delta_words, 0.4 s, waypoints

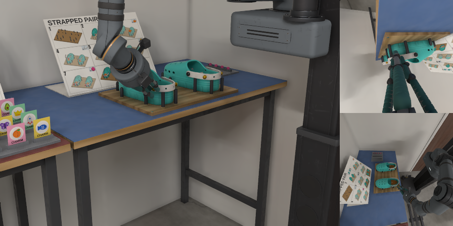R -57 373 1328, 33 60 73, -91 40 8, 17. Base. Camera 449, 0 32 95, 100 0 0

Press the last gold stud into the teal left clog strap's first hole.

R right 1 down 1 away 2 ccw 1 close 7
